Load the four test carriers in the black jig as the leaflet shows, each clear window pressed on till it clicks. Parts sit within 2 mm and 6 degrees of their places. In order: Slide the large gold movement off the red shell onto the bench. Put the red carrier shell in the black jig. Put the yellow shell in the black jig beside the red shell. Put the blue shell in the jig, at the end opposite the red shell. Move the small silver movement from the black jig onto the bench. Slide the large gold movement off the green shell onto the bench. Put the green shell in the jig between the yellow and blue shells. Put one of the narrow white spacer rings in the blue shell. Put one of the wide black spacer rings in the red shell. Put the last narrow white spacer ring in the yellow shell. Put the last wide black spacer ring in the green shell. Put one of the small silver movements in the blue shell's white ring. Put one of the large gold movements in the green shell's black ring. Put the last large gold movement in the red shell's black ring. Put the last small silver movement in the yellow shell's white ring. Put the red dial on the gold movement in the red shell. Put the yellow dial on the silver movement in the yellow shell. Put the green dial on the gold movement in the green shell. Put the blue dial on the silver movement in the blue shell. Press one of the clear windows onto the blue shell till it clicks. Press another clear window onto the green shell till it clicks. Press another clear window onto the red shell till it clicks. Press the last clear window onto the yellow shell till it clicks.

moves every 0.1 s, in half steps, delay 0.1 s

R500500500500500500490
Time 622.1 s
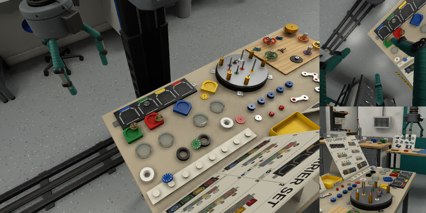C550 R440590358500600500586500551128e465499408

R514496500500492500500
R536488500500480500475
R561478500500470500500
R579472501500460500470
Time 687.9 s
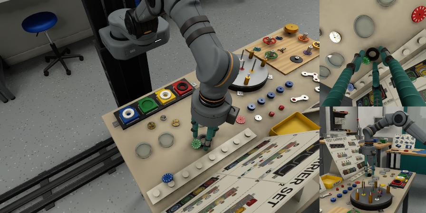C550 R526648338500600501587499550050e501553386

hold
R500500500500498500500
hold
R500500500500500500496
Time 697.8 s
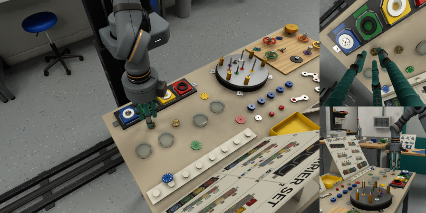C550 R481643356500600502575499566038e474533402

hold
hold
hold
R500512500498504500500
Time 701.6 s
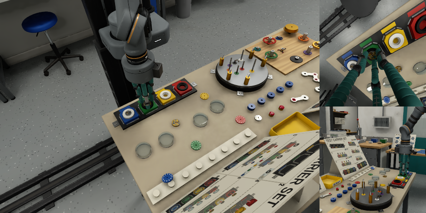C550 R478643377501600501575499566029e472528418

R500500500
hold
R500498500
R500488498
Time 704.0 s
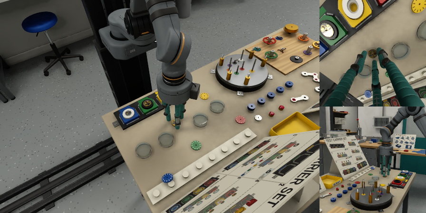C550 R504648357500600500577500563037e488537400

R500504502500500498488
R500500500500496498500
R500498498500492500500
R500500500
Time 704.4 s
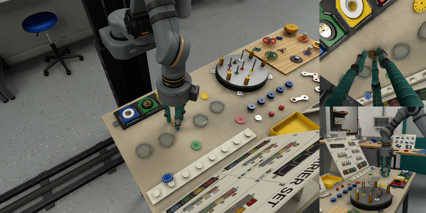C550 R504649357501600501577499564033e488538399

hold
R500500500
R500500500500500500495
hold
R500500500
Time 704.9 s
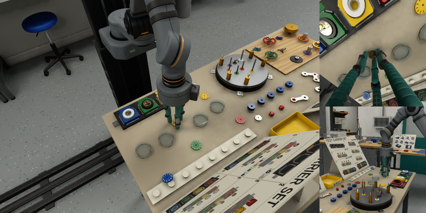C550 R504649357501600501575499566029e488538399

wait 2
R500486502
R502472511
R510460540
R516456574
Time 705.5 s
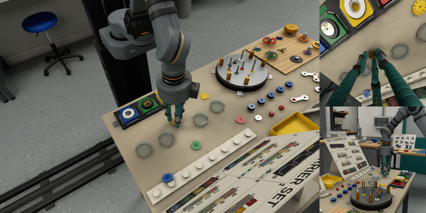C550 R504646358501600500575499566029e487536402

R520468599
R522486609
R524494611
R523498607
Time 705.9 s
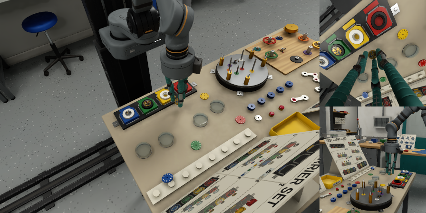C550 R508639377501600499575500566029e487529419

R518504588
R514510565
R507510534
R502504511
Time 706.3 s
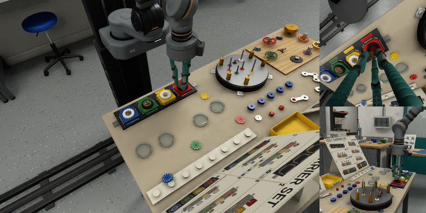C550 R512640396501600500575500566029e487527433

hold
hold
R500504500
R502508500
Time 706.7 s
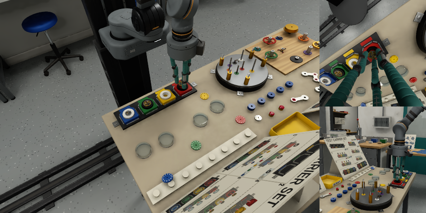C550 R512640398501600501575499566029e488527433

R502512500
R500512500
R500508500
hold
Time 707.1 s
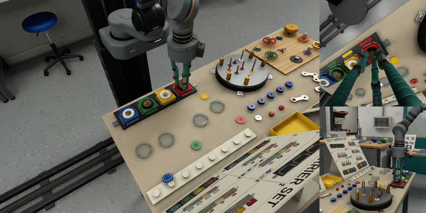C550 R512643398501600501575499566029e489527432

hold
R500500500500500500510
R500500500500500500508
hold
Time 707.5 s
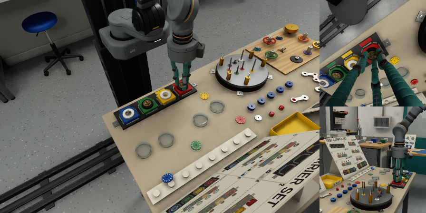C550 R512643398501600501575499566030e489527432

hold
R500498500
R502482498
R509468493
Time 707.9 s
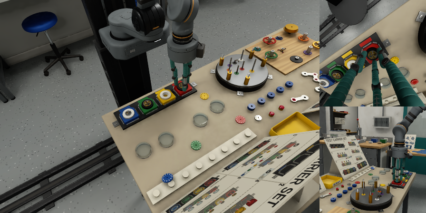C550 R512643398501600501575499566037e489527432

R536468478
R568478459500500500497
R586494445
R590506444
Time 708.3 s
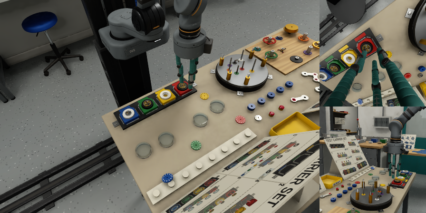C550 R520636393501600500575499566037e491528431

R590510444
R593510442
R593510442
R593510442500500498497
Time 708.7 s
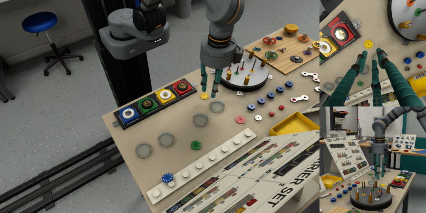C550 R539638381500600501575499566034e506535418

R593510442
R591512442
R584512447
R577510450
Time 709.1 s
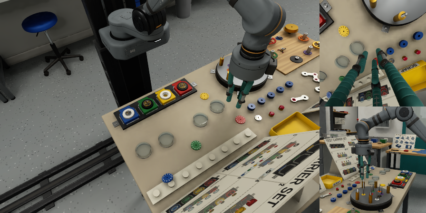C550 R559640369499600502575499566031e519548406

R566512456
R555522462
R539522474
R518514487
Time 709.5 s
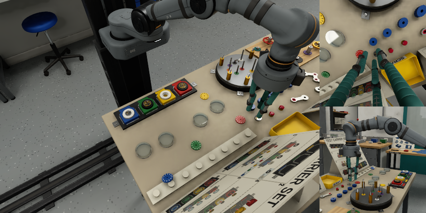C550 R573642360500600502575499566031e530567398

hold
hold
hold
R502500498
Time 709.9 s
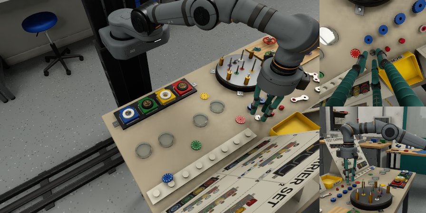C550 R576644359501600502575499566031e531572397

hold
R500510500500504500500
R498522500500506500500
R498524500
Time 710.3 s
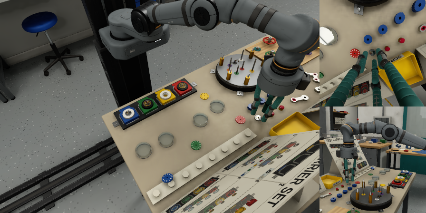C550 R576645359501600501576498565031e531572397

R500518500498502500500
hold
R502502500500500500487
R500500498500496500500
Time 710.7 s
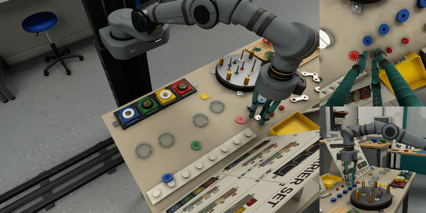C550 R576649359501600501577499563031e531571397

R500500498500494500500
R500500500
R500500502500498500500
R500500500500498500495
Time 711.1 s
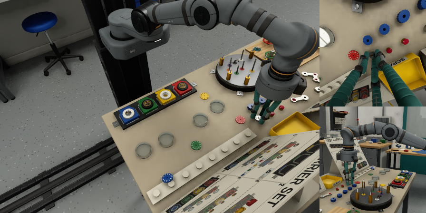C550 R576649359501600501576499565022e531572397

hold
R500500500
hold
R498488502
